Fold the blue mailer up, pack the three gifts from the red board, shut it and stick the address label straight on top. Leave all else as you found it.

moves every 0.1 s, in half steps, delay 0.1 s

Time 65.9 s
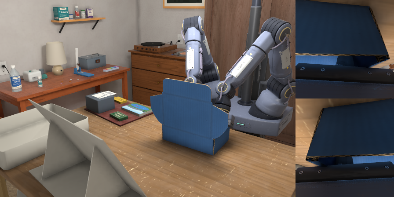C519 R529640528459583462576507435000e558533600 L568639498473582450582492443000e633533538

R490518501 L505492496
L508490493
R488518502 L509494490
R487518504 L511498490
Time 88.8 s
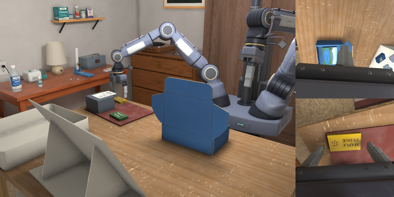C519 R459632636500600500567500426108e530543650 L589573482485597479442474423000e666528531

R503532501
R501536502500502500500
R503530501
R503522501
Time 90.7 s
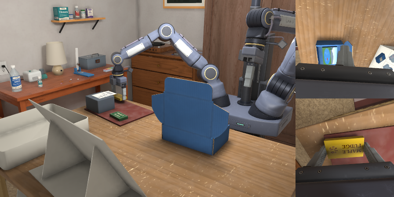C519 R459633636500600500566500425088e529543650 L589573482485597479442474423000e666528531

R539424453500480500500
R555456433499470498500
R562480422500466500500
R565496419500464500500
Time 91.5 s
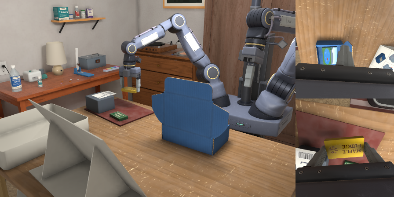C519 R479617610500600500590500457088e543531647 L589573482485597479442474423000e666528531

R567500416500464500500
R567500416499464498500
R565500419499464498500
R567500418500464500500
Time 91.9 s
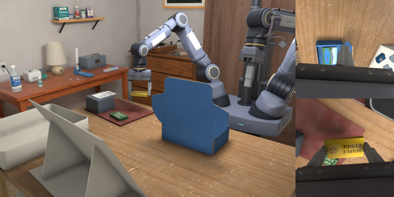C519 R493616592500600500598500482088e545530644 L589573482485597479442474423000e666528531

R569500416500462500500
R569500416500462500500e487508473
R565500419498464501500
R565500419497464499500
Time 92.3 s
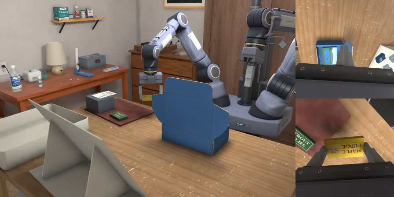C519 R507616575500600501600500509088e543531638 L589573481484597479442474423000e666528531

R565500419499464498500
R565500417500464500500
R567502416500462500500
R567500416498462501500
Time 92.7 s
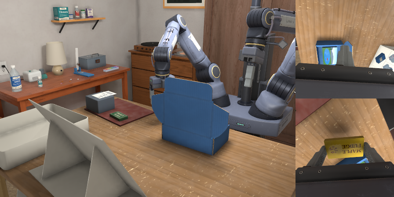C519 R520616558500600500594500535088e540533629 L589573481484597479442474423000e666528531

R567500418498464501500
R565500419500464500500
R567500418500464500500
R569502416500464500500
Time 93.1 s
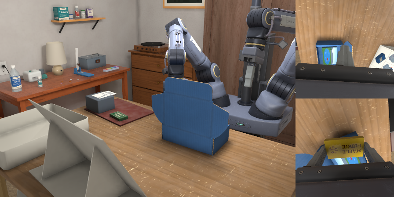C519 R534616540500600500581500559088e540537615 L589573481484597479442474423000e666528531

R569502417498466501500
R571506417498472501500
R574508420498480501500
R565510431500488500500
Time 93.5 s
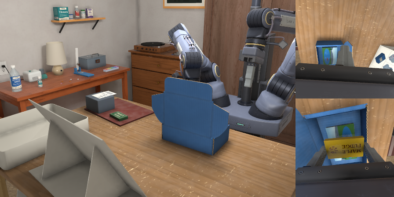C519 R548616522500600500564500576088e543543599 L589573481484597479442474423000e666528531

R552510449
R530508471
hold
hold
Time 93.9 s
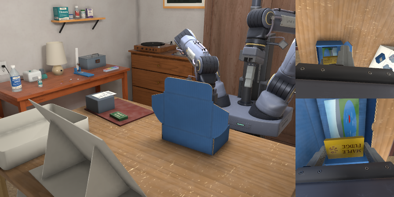C519 R559618510500600501560500580088e549548587 L589573481484597479442474423000e666528531

hold
R501500502
R501504502
R501524504
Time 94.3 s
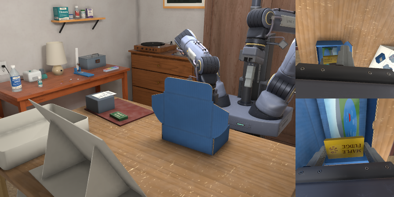C519 R560618510500600500560500580088e549548587 L589573481484597479442474423000e666528531

R499548504e485516494
R499576503
R499588503
R499568503
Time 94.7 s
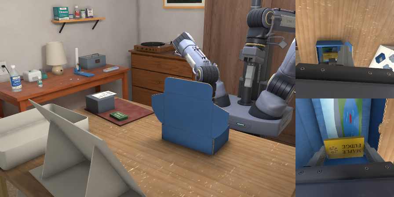C519 R559630510500600500560500580088e547551585 L589573481484597479442474423000e666528531

R501536502
R501516502
R501510504
hold
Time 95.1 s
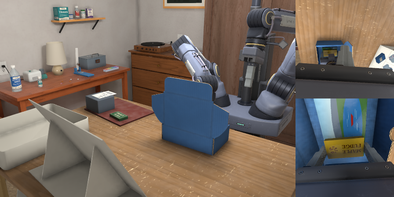C519 R559637510500600500560500580088e545555583 L589573481484597479442474423000e666528531

hold
R501504502499500498516
hold
hold
hold
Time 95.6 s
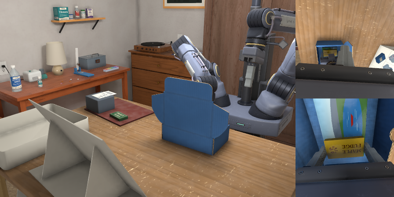C519 R559638510500600500560500580088e545555583 L589573481484597479442474423000e666528531

hold
hold
R501486502
R501462502
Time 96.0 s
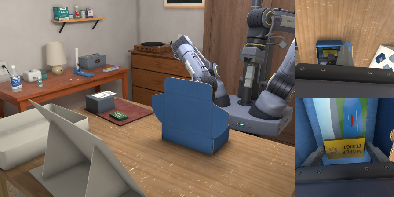C519 R559638510500600500560500580104e545555583 L589573481484597479442474423000e666528531

R498434507
R494412515
R477412531
R450436553
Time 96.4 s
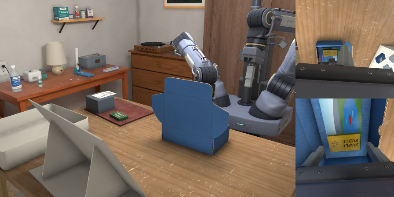C519 R559626511500600500560500580104e546550587 L589573481484597479442474423000e666528531

R428468569
R415490573
R411500574
R409504573
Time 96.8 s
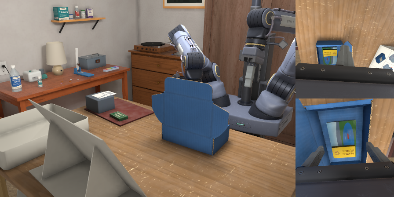C519 R546616523500600500560500580104e541543600 L589573481484597479442474423000e666528531

R411502572e472492567
R411502572501500502500
R411502572
R410502571
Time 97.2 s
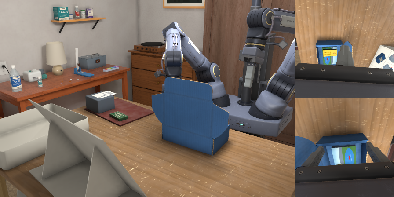C519 R527617538500600500560500580104e535541614 L589573481484597479442474423000e666528531

R411502568500502500500
R410502566500504500500
R406504566500508500500
R407504561500510500500
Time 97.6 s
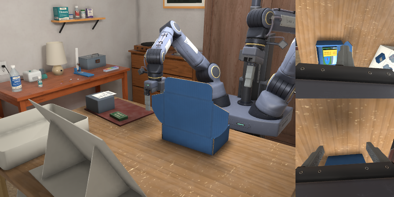C519 R507617552500600500561500579104e532540625 L589573481484597479442474423000e666528531

R403504558501512502500
R402504559501514502500
R405504557500516500500
R403506558500516500500
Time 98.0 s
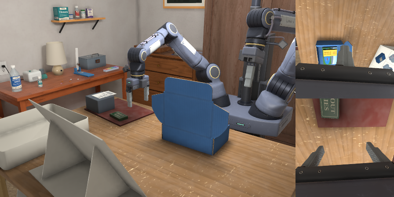C519 R487617564500600500568500574104e529543629 L589573481484597479442474423000e666528531

R414522550501514502500e468536505
R427550541501510502500
R454564526500506500500
R479562513
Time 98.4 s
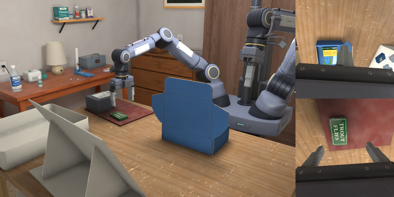C519 R469622575500600500575500567104e522551631 L589573482484597479442474423000e666528531

R499542503
R504520501
hold
hold
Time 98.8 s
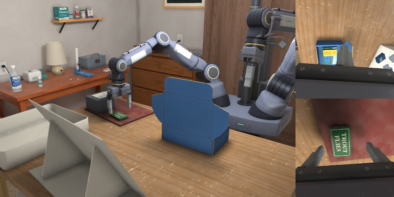C519 R466631577501600500575500566104e519555631 L589573482484597479442474423000e666528531

hold
R497508497501502502477
R491516492501504502500
R489530493
R492536496500502500500
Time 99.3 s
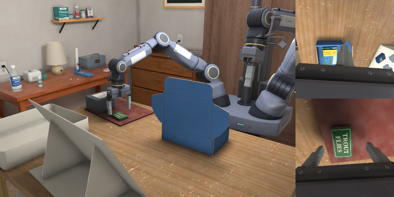C519 R465633576500600500576500565104e519556629 L589573482484597479442474423000e666528531

R497534499
R500524500
hold
hold
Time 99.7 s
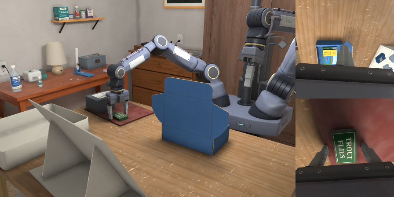C519 R463639575500600500577500564081e517559628 L589573482484597479442474423000e666528531

R502500499
hold
R504502499500500500470
R503500501
R503500501
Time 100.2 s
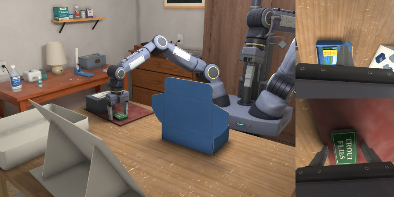C519 R464640575500600500577500564081e517559628 L589573482484597479442474423000e666528531

hold
hold
hold
R503498501
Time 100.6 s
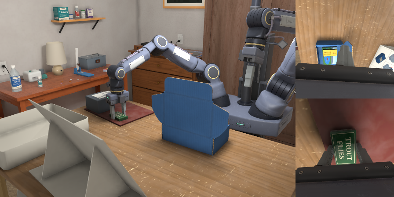C519 R464640575500600500577500564054e517559628 L589573482484597479442474423000e666528531

R503478501
R503450501
R506422498
R513408496
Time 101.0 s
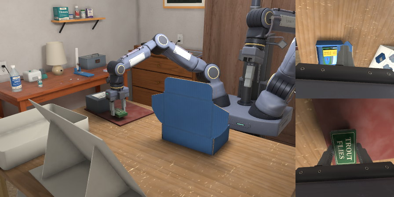C519 R464633575500600500577500564054e518557628 L589573482485597479442474423000e666528531

R539414485500496500500
R567434473500492500500
R588464462500488500500
R593488458500486500500
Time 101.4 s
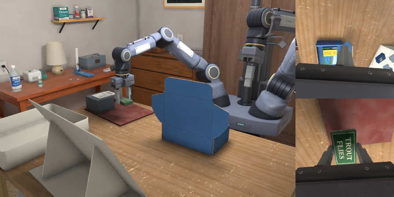C519 R473617571500600500574500567054e524549629 L589573482485597479442474423000e666528531

R598498454500486500500
R600498453500488500500e522478497
R600498451500488500500
R597500450499490498500
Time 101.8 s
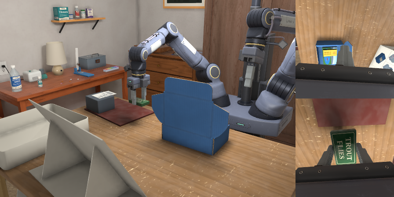C519 R493616561499600500568500573054e530542629 L589573481485597479442474423000e666528531

R593500445499492498500
R592500441500492500500
R588500436500494500500
R586502435500496500500
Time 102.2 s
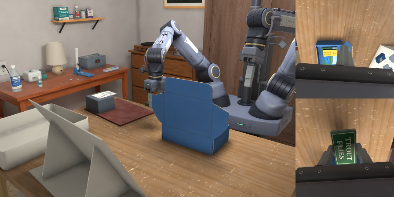C519 R513616549499600500563500578054e533540624 L589573481484597479442474423000e666528531

R583502434499496498500
R581504433498496501500
R580508431498498501500
R578510431
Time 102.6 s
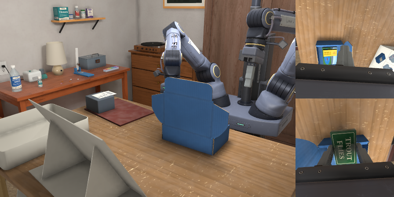C519 R530616535499600500561500579054e536541613 L589573481484597479442474423000e666528531

R560510446
R540508463
R521506482
hold
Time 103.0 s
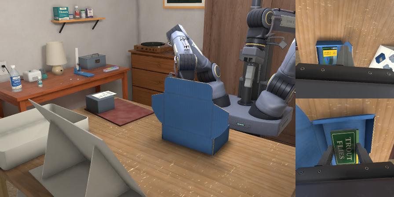C519 R541618524499600500561500579054e540544601 L589573481484597479442474423000e666528531

hold
R501500502500498500500
R501500502
hold
hold
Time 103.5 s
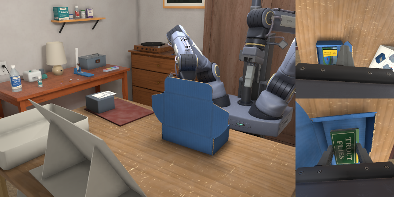C519 R541618524499600500560500580054e540544601 L589573481484597479442474423000e666528531

hold
R499502504
hold
R499502504
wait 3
R501524502
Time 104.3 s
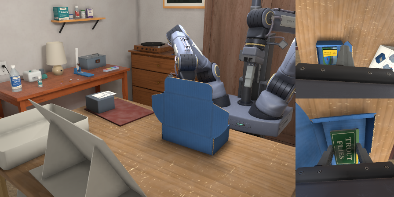C519 R541618524499600500560500580054e540544601 L589573481484597479442474423000e666528531

R501548502
R499576503e482526485
R499586503
R501568502499500498500
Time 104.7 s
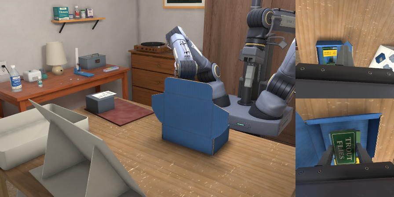C519 R541627524499600500560500580054e538547599 L589573481484597479442474423000e666528531

R503538501
R501518502
R501510502
R501506502
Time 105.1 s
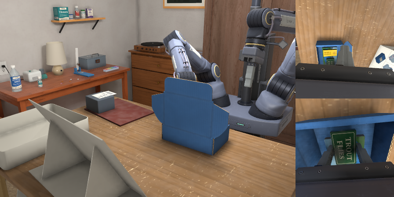C519 R541637524500600500560500580054e536550597 L589573481484597479442474423000e666528531

hold
hold
R501502502
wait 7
R501502502500500500515 L501502502500500500540
hold
hold
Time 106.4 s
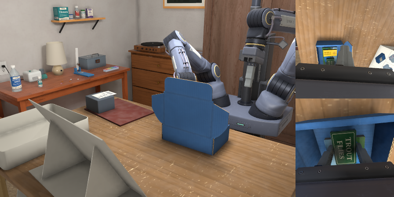C519 R541637524500600500560500580054e536551597 L589573481484597479442474423000e666528531

hold
hold
hold
hold
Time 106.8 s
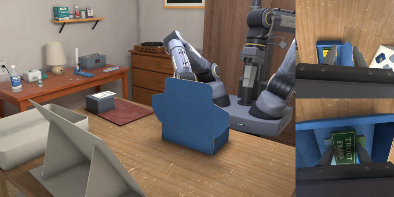C519 R541637524500600500560500580054e536551597 L589573481484597479442474423040e666528531

hold
hold
hold
R501494502
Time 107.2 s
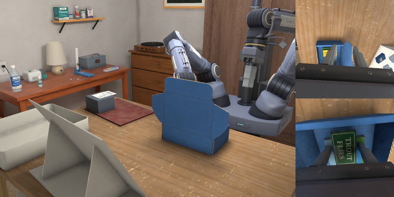C519 R541638524500600500560500580069e536551597 L589573481484597479442474423040e666528531

R501474502
R499448504
R495422510
R487408519
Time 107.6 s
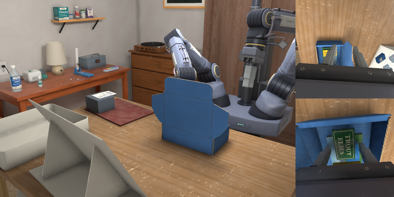C519 R541630525500600500560500580069e537548598 L589573481484597479442474423040e666528531

R472410537496500495500
R455416549492500490500 L501502502
R446422552488500483500 L492508501507502502500
R444420546485500480500 L482518496514502504500
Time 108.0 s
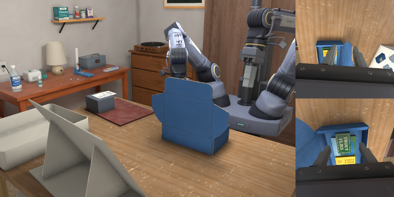C519 R534611532505600496560500580069e537541610 L589573481484597480442474423040e666528531

R443420545484500478500 L473530488521502506500
R442422541484500478500 L468534486526502508500
R439426525486500477500 L466534486529504509500
R434436499487500481500 L464534487530504509500
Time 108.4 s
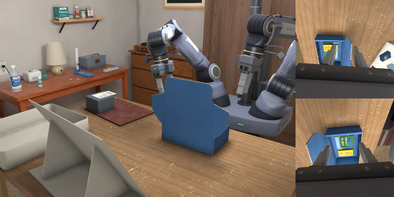C519 R521594541521597485560500580069e535539623 L583579479480598496441485421040e661533524

R433460459492500488500 L464534487530504507500
R440486429 L466534486528502507500
R457502430 L475526489522502507500
R474506450 L485518494515502506500
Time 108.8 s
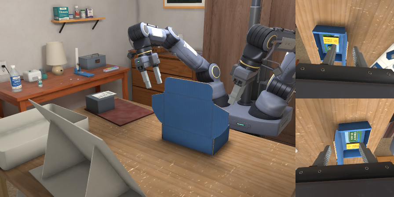C519 R508586531529594480560499580069e529547613 L575585475475595517440498420040e652543515

R490504478 L494506502
R498504494
L501500504
hold
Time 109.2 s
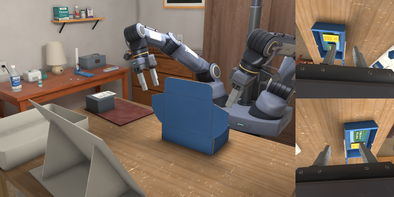C519 R505587527528594480560499580069e530553602 L573587475473594521439501421040e649546512

hold
hold
R505502503
L501500504
R505502503
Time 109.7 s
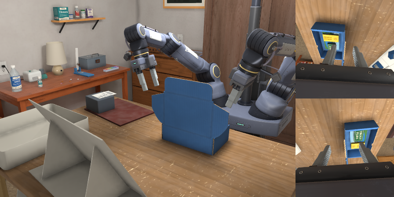C519 R505587526528594480560499580069e530553602 L573587475473594521439500421040e649546512

hold
hold
R503502503500500500471
hold
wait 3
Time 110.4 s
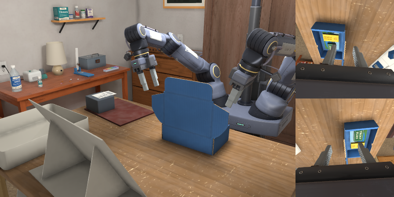C519 R506587526528594480560499580057e530553602 L573586475473594521439500421040e649546512

hold
hold
R504512501 L499510504
R509528497 L494526508
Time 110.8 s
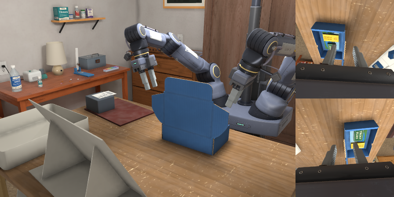C519 R506587526528594480560499580040e530553602 L573587475473594521439500421040e649546512

R515546493 L489546512
R518558492 L484560516
R518558492 L486560515
R515544493 L489546512500498500500
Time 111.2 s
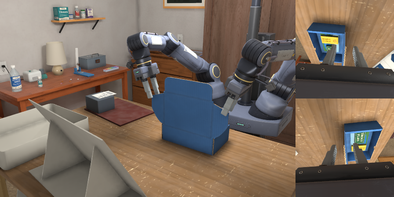C519 R508597524528594480560499580040e528553605 L570596477473594521439501421040e650547511

R508526497 L494528506
R504512501
hold
L503500503
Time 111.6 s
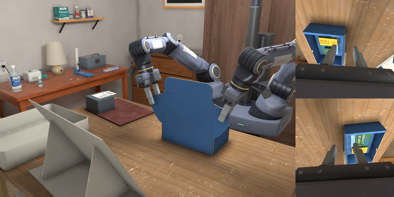C519 R510601523528594480560499580040e528554606 L569601478473594521440501420040e650547511

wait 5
R501500502
hold
hold
R501502504500500500460 L501502502500500500460
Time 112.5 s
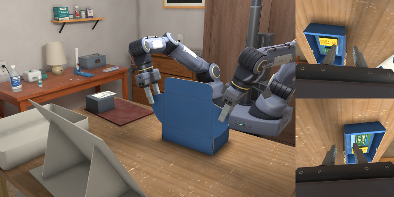C519 R510601523528594480560499580040e528554606 L569601478473594521440501420040e650547511

hold
hold
hold
hold
hold
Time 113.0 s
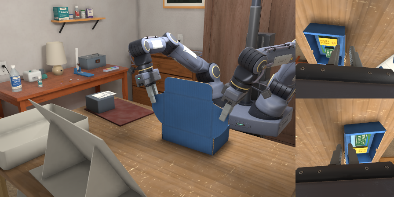C519 R510601523528594480560499580008e528554606 L569601478473594521440501420016e650547511

hold
R506502504498510501500e498496511 L504500505500492500500
R510502509498526501500 L508502510500476500500
R515502514498542501500 L510502516500458500500
